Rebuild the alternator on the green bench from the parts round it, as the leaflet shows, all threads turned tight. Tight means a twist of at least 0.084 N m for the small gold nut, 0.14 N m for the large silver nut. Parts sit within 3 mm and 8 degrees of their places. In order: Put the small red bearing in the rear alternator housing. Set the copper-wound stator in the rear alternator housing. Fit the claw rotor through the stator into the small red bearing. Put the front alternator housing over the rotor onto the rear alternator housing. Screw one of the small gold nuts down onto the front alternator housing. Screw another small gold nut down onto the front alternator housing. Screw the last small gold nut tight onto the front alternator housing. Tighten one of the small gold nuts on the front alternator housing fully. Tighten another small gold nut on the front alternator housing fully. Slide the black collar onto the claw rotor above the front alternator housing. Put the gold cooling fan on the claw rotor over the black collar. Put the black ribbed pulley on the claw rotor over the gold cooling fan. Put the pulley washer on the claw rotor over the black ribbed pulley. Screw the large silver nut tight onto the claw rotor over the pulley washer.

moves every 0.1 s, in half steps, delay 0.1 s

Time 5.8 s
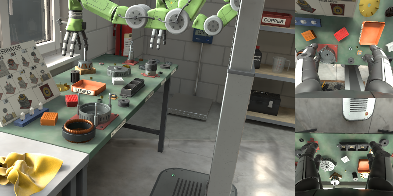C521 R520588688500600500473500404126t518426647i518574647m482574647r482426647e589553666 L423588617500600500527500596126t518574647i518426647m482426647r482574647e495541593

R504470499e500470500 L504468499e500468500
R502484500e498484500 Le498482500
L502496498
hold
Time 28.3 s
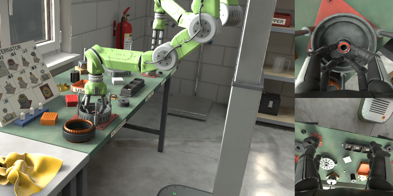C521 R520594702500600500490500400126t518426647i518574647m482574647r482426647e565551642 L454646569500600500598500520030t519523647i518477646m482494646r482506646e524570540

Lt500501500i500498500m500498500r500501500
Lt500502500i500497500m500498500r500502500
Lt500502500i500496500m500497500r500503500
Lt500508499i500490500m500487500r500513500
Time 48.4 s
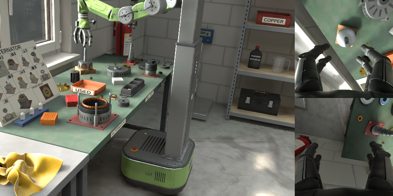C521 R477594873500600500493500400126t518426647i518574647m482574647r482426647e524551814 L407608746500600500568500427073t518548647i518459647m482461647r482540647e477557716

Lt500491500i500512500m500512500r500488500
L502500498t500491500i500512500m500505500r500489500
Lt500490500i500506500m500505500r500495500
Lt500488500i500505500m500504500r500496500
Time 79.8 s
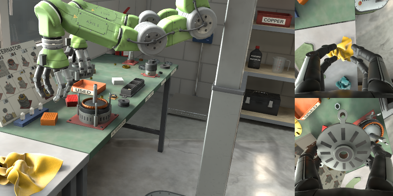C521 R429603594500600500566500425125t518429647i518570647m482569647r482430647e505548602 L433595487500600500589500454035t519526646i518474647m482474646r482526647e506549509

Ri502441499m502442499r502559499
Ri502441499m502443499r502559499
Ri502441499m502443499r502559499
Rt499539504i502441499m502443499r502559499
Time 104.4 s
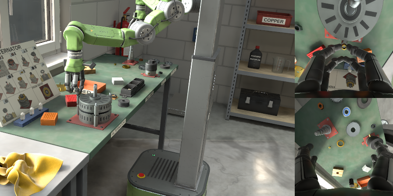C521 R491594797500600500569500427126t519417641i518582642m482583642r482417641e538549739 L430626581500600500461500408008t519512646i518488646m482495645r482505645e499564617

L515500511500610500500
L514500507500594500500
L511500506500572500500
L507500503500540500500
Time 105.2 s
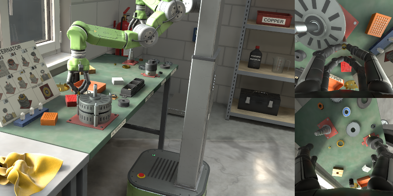C521 R491594797500600500569500427126t519417641i518582642m482583642r482417641e538549739 L433626584500600500404500471008t519512646i518488646m482494645r482505645e502567618

L502500498500494500500t500501500i500499500m500499500r500501500
L500500498500486500500t500501500i500499500m500499500r500501500
L495500497500458500500t500502500i500498500m500498500r500502500
L493500493500426500500t500502500i500498500m500498500r500502500
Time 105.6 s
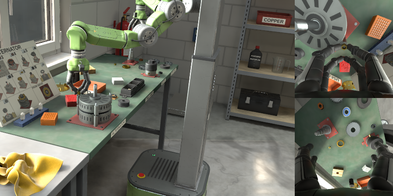C521 R491594797500600500569500427126t519417641i518582642m482583642r482417641e538549739 L432626583500600499410500456012t519514647i518486647m482492646r482507646e501566618

L490498490500404502500t500505500i500495500m500493500r500507500
L491498487500394502500t500507499i500494499m500490500r500510500
L493498487500392500500t500504500i500495500m500490501r500510501
L497498484500390500500t500501500i500498500
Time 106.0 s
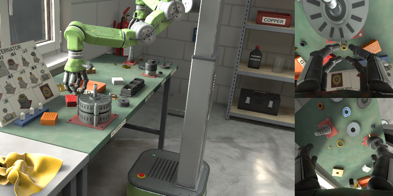C521 R491594797500600500569500427126t519417641i518582642m482583642r482417641e538549739 L430626581500600500467500406024t519520646i518481646m482484646r482516646e499563616

L501498484500388500500
L503498485500390500500
L507498484500390500500m500499500r500501500
L509498486500390500500
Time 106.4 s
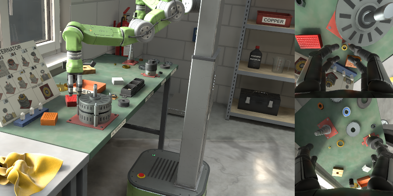C521 R491594797500600500569500427126t519417641i518582642m482583642r482417641e538549739 L430626577501600500548500412023t519520647i518480647m482481647r482519647e497560615

L512500487500390500500
L514500491500390500500
L517498494500390500500
L520498496500390500500
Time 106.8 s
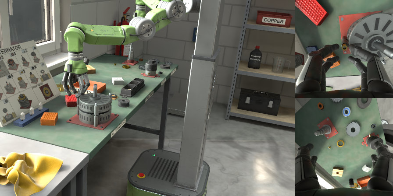C521 R491594797500600500569500427126t519417641i518582642m482583642r482417641e538549739 L433626575501600500598499478023t519520647i518481647m482480647r482519647e499558615

L518498500498390500500
L517500505500390500500
L516500507500390500500
L514500509500388500500
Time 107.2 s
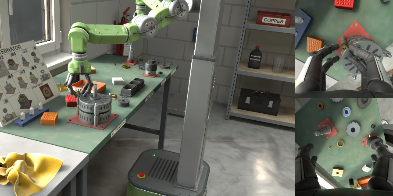C521 R491594797500600500569500427126t519417641i518582642m482583642r482417641e538549739 L437626576500600500581500558023t519520647i518481647m482480647r482519647e502555616

L513498512500390500500
L511498514500390500500
L507500515500390500500
L503500516500390500500
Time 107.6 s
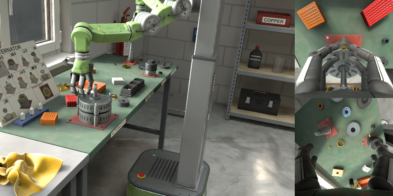C521 R491594797500600500569500427126t519417641i518582642m482583642r482417641e538549739 L438626579500600500511500599023t519520647i518481647m482480647r482519647e504552618

L499498516500390500500
L497498515500392500500
L494498511500408500500
L496500509500430500500
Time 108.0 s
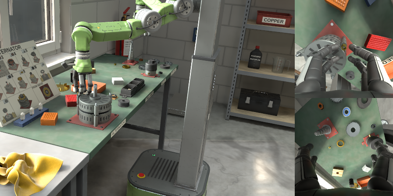C521 R491594797500600500569500427126t519417641i518582642m482583642r482417641e538549739 L438626582500600500438500578023t519520647i518481647m482480647r482519647e504549619

L499500504500460500500
L502500502
hold
hold
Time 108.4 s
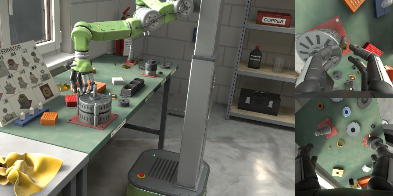C521 R491594797500600500569500427126t519417641i518582642m482583642r482417641e538549739 L437626583500600500425500566023t519520647i518481647m482480647r482519647e504548619

Lt500495500i500505500m500506500r500494500
hold
Lt500495500i500505500
Lt500495500i500505500m500506500r500494500
Lt500495500i500505500m500506500r500494500
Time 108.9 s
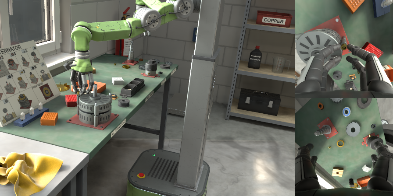C521 R491594797500600500569500427126t519417641i518582642m482583642r482417641e538549739 L437626583500600500425500566012t519514647i518486647m482486647r482513647e504548619

Lt500495500i500505500m500506500r500494500
Lt500500499i500500499m500506500r500494500
Lt500498499i500503499m500502499r500498499
Lt500492497i500510496m500508496r500492496
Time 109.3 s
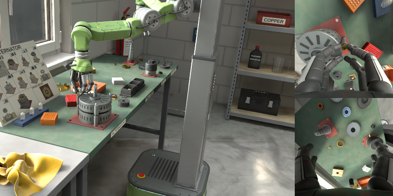C521 R491594797500600500569500427126t519417641i518582642m482583642r482417641e538549739 L437626583500600500425500566010t519513647i518486647m482493647r482507647e504548619

Lt500487495i500518493m500514492r500486492
Lt500484493i500522490m500518490r500482490
hold
L504498497500514502500e502510502
L505498495500542502500
L508498490500572500500
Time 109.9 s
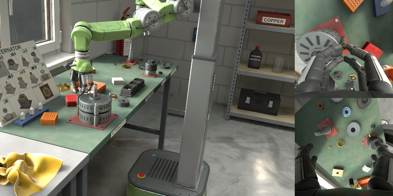C521 R491595797500600500569500427126t519417641i518582642m482583642r482417641e538549739 L437626582500600500431499573007t519511647i518488647m482495645r482505645e504550619

L507498486500596500500
L505498485500608500500
L503498483500612500500
L499498484500612502500
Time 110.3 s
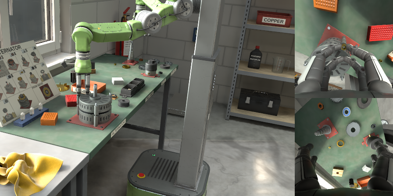C521 R491594797500600500569500427126t519417641i518582642m482583642r482417641e538549739 L439626579500600500498500600007t519511647i518488647m482495645r482505645e504552618

L495498485500612502500
L491498487500612500500
L489498488500614500500
L488498492500614500500
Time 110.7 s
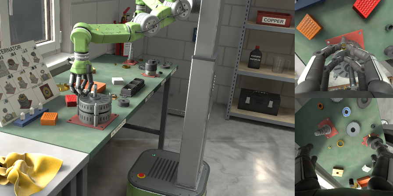C521 R491594797500600500569500427126t519417641i518582642m482583642r482417641e538549739 L437626576501600501574499568007t519511647i518488647m482495645r482505645e501555616

L485498495500612500500
L485498499500612502500
L484498503500614502500
L485498507500612500500
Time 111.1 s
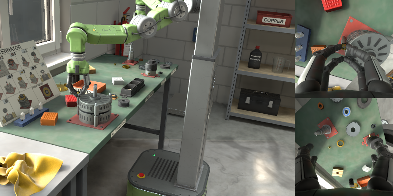C521 R491594797500600500569500427126t519417641i518582642m482583642r482417641e538549739 L434626575500600500599500488007t519511647i518488647m482495645r482505645e499557615

L487498509500612500500
L490498512500612500500
L493498516500612500500
L495498517500612500500
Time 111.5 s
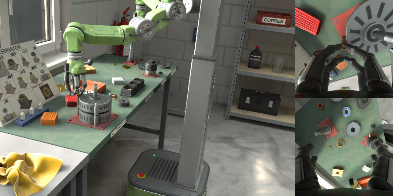C521 R491594797500600500569500427126t519417641i518582642m482583642r482417641e538549739 L431626577501600499556499417007t519511647i518488647m482495645r482505645e497559615

L500498518500612500500
L504498518502612500500
L506498517502612500500
L509498516500612500500
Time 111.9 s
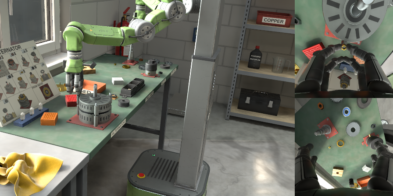C521 R491594797500600500569500427126t519417641i518582642m482583642r482417641e538549739 L430626580500600500474500404007t519511647i518488647m482495645r482505645e499562616

L513498514500612500500
L515496511500602500500
L514496507500584500500
L511498504500556500500
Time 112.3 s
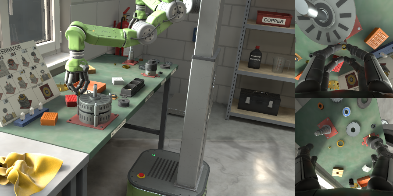C521 R491594797500600500569500427126t519417641i518582642m482583642r482417641e538549739 L432626583500600499412500452007t519512647i518488647m482495645r482505645e502565618

L506498501500524500500
L504498499500506500500
hold
L502496500
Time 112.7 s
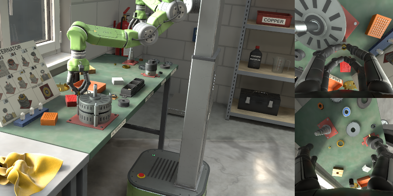C521 R491594797500600500569500427126t519417641i518582642m482583642r482417641e538549739 L433626583500600500405500468007t519511647i518488647m482495645r482505645e502565618

Lt500492497i500510496m500508496r500492496
L502498500500498500500t500501500i500501500m500501500r500499500
L502498500500496500500i500499500m500499500r500501500
L502498500500494500500t500502500i500499500m500499500r500501500
L500498498500474500500t500501499i500498499m500498499r500502499
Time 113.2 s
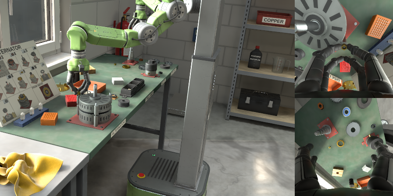C521 R491594797500600500569500427126t519417641i518582642m482583642r482417641e538549739 L433626583500600500406500466012t519514647i518486647m482493646r482507646e502565618

L493498495500440500500t500502500i500497500m500498500r500502500
L490498492500414500500t500507499i500493499m500490500r500510500
L492500489500398500500i500495500m500490501r500510501
L495500487500392500500t500503500m500491501r500509501
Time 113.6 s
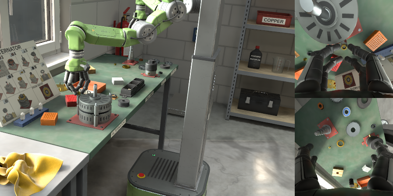C521 R491594797500600500569500427126t519417641i518582642m482583642r482417641e538549739 L431626582500600500442500419022t519520647i518482646m482486645r482514645e499562617

L495498485498390500500m500495501r500505501
L499498484500390500500
L503498485500390500500
L505498487500392500500
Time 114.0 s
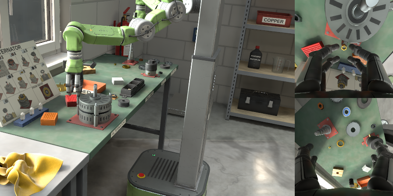C521 R491594797500600500569500427126t519417641i518582642m482583642r482417641e538549739 L430626578501600500521500402023t519520647i518481646m482481646r482519646e497559615

L509498486500390500500
L512498487500390500500r500501500
L514498489500390500500
L515500493498390500500
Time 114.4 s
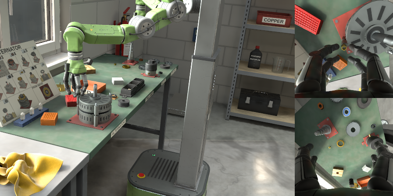C521 R491594797500600500569500427126t519417641i518582642m482583642r482417641e538549739 L432626576501600500587500450023t519520647i518481646m482481646r482519646e498556614

L518500496500390500500
L518498498500390500500
L519498502500390500500
L516498507500390500500
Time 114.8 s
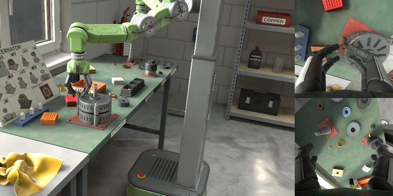C521 R491594797500600500569500427126t519417641i518582642m482583642r482417641e538549739 L436626575501600501595499532023t519520647i518481646m482481646r482520646e501554615

L514500509500390500500
L513500512500390500500
L511500512500390500500
L509498514500390500500
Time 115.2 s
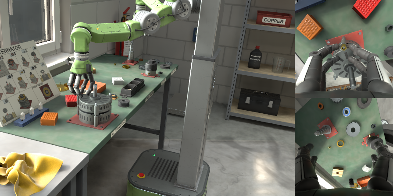C521 R491594797500600500569500427126t519417641i518582642m482583642r482417641e538549739 L438626578500600501539499592023t519520647i518481646m482481646r482520646e503551617

L503498516500390500500
L501500516500390500500
L499500515500390500500
L496498513500400500500
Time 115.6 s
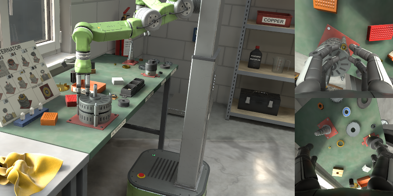C521 R491594797500600500569500427126t519417641i518582642m482583642r482417641e538549739 L438626581500600500458500591023t519520647i518481646m482481646r482520646e504548618

L494498509500418500500
L497500505500446500500
L498498502500476500500
L500498500
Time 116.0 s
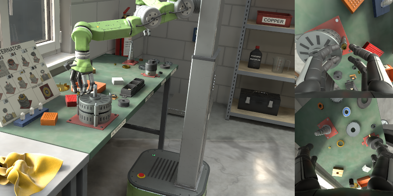C521 R491594797500600500569500427126t519417641i518582642m482583642r482417641e538549739 L437626583500600500424500565023t519520647i518481646m482481646r482520646e503546618

hold
hold
Lt499494499i500505500m500504500r500495500
hold
Lt500494500i500505500m500505500
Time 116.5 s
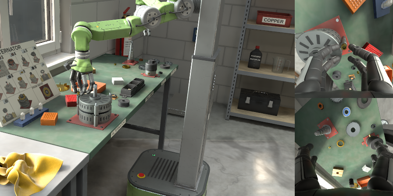C521 R491594797500600500569500427126t519417641i518582642m482583642r482417641e538549739 L437626583500600500424500565016t518516646i518484647m482483646r482517646e503546618

Lt500495500i500505500m500505500r500495500
Lt500496500i500505500m500505500r500495500
Lt500500499i500502500m500505500
Lt500501500i500500499m500505500r500495500
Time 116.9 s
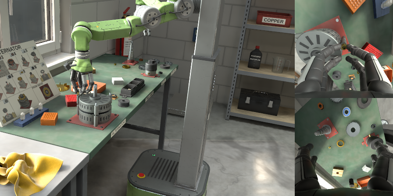C521 R491594797500600500569500427126t519417641i518582642m482583642r482417641e538549739 L437626583500600500424500565010t518513647i518486647m482489646r482512647e503546618

Li500500499m500505500r500495500
Lm500505500r500495500
Lm500504500r500495500
Lt500494498i500507498m500506497r500494497
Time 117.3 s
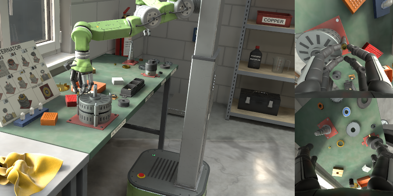C521 R491594797500600500569500427126t519417641i518582642m482583642r482417641e538549739 L437626583500600500424500565010t518513647i518487646m482494647r482506647e503546618

Lt500489495i500514494m500513493r500487493
Lt500486493i500520491m500519489r500482489
Lt500487494m500517490
Re500498500 L504498499500516500500m500518491e504510501
L507498494500542500500r500483491
L508498490500572500500i500519491
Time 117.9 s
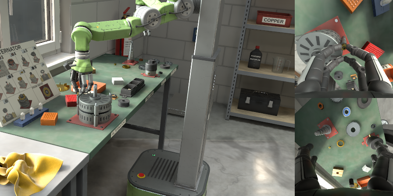C521 R491594797500600500569500427126t519417641i518582642m482583642r482417641e538549739 L438626582500600500435500576008t518512646i518488646m482495646r482505645e504547619

L510498488500596500500t500487494
L507498486500608500500
L505498483500612500500
L501498484500612502500
